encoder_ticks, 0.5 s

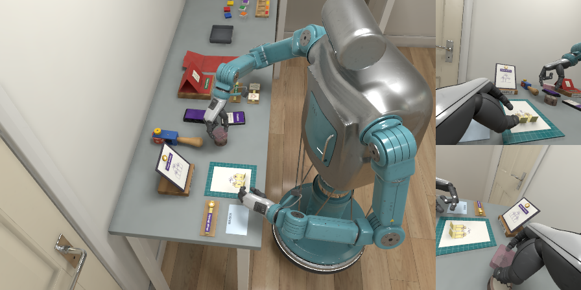R joints 33 45 -28 124 55 -74 30, 453 -163 86, -11 27 -96, 92 39 0, 27, tips 16 17 124, 15 72 125, 6 45 63. L joints 1 22 -9 116 76 -49 -1, 414 83 51, -4 -84 -54, -93 23 -28, 6, tips 15 -32 124, 16 -62 125, 7 -44 74. Torso joints 281. Base. Camera 632 724 1157, -12 -61 -78, -97 25 -5
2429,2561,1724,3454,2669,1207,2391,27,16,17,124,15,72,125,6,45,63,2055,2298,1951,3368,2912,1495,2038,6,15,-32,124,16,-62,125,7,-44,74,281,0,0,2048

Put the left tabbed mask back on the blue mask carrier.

2429,2561,1725,3451,2676,1209,2386,11,16,34,121,18,56,122,6,45,63,2059,2244,1892,3327,2857,1534,2015,6,15,-32,124,15,-63,126,7,-44,74,281,0,0,2048
